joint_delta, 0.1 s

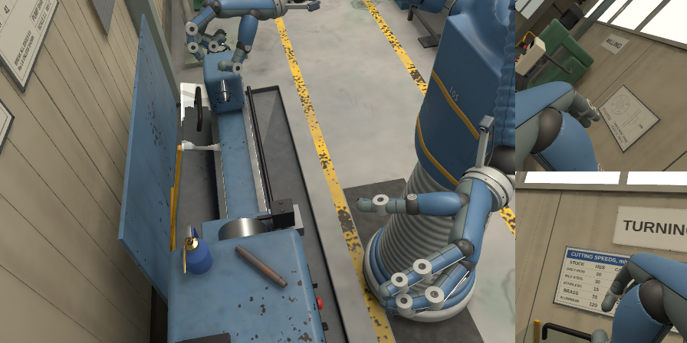R joints 103 21 104 85 37 50 -100, 885 93 753, 58 50 -65, 75 0 67, 20, tips 30 43 176, 31 107 178, 11 70 120, -18 65 107. L joints 159 -11 -44 137 -12 55 108, 628 608 680, 98 -8 -18, -10 -99 -9, 154, tips 26 17 196, 37 -167 199, 7 -168 200, -22 -169 194. Torso joints 561. Camera 817 930 1316, 0 -64 -76, -98 14 -11

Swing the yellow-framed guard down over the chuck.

R493489495485490491504499t500500500i500500500r500501500 L500500500500500500500500
